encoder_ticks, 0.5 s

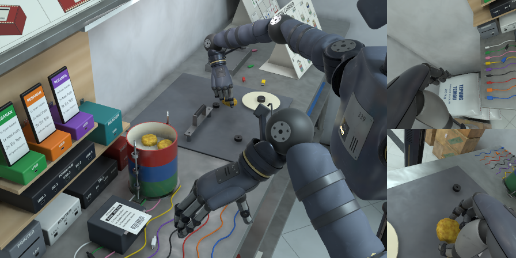R joints 73 77 -113 41 138 -97 -129, 290 -639 73, -25 1 -97, 4 100 0, 27, tips 15 17 124, 15 74 125, 6 43 70, -10 40 62, -22 39 56. L joints 75 61 -42 124 71 -102 50, 475 270 374, 0 0 -100, -100 0 0, 96, tips 15 12 123, 21 -106 124, 4 -106 125, -13 -107 122, -28 -104 102. Torso joints 786. Base. Camera 575 861 973, -8 -82 -56, -100 8 2
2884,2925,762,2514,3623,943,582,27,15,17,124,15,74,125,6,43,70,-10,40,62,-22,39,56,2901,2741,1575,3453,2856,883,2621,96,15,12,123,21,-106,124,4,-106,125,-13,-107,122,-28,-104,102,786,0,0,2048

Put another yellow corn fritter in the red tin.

3017,2957,842,2592,3550,887,794,12,15,19,124,16,71,125,6,43,70,-10,41,63,-21,39,56,2901,2741,1574,3452,2856,883,2620,96,15,12,123,21,-106,124,4,-106,125,-13,-107,122,-28,-104,102,786,0,0,2048
